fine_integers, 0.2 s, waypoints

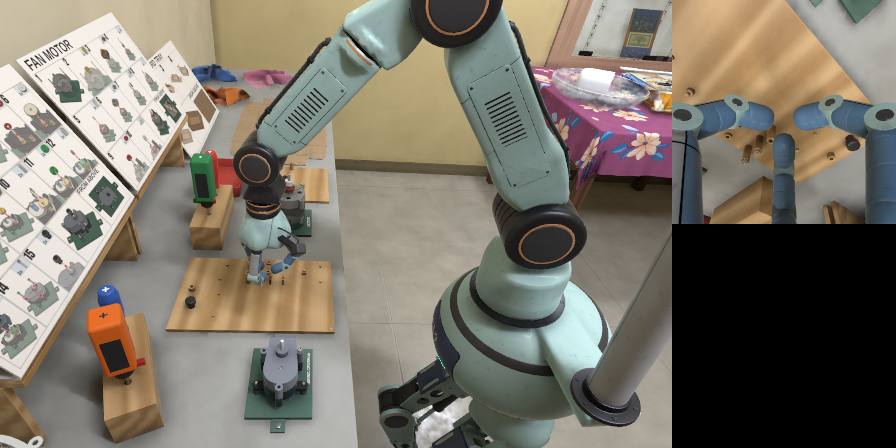R 421 -66 100, 0 1 -100, 97 25 0, 18, tips 0 -17 133, 15 8 133, -15 9 133. Base. Camera 357 527 671, -9 -80 -60, -100 5 8
42119,-6568,10028,-19259,-24735,-60,1792,0,-1708,13255,1457,837,13276,-1470,856,13293,0,0,0

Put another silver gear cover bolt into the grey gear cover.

44355,-11495,9929,-20432,-23819,-4,1797,0,-1710,13257,1501,868,13278,-1476,868,13287,-3,-3,0
